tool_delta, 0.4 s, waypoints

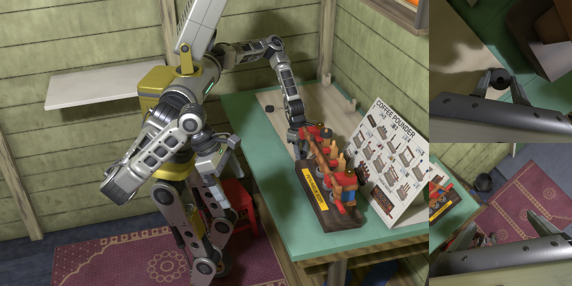R -9 740 879, 40 91 -14, -32 0 -95, 110. L 280 1136 1542, 13 99 -11, -67 0 -75, 42. Base. Camera 1162, -4 57 82, 100 7 0

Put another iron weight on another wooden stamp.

R500500500500500500500 L506501470500500500490 B500500500
